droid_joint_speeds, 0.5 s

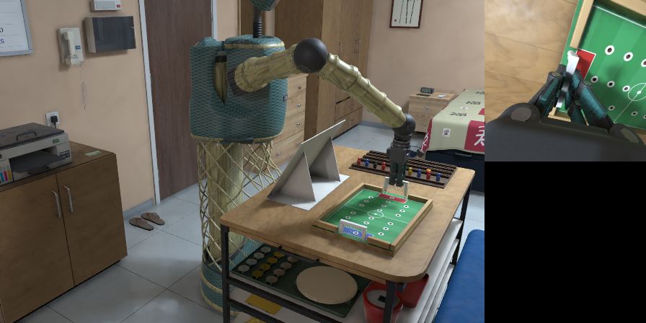R joints 116 40 38 98 108 54 58, 765 -296 82, 0 0 -100, -24 -97 0, 10. Torso joints 726. Base. Camera 828 -1996 749, -37 86 -34, 92 39 -1

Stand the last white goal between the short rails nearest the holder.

[-0.01, -0.03, -0.01, -0.01, -0.01, 0.01, 0.02, 1.00, 0.000, 0.000, 0.000, 0.000]
